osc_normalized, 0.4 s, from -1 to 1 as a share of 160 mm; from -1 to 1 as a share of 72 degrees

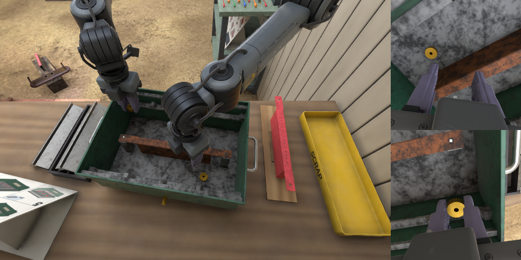R 209 -210 169, 0 0 -100, -8 -100 0, 24. L 339 -18 146, 0 0 -100, -71 -70 0, 50. Base. Camera 558 24 640, -51 -6 -86, -9 100 -1

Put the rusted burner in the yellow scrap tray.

[0.000, 0.000, 0.000, 0.000, 0.000, 0.000, 1.00, -0.067, -0.100, 0.012, 0.001, -0.001, -0.212, -0.06, 0.000, 0.000, 0.000]
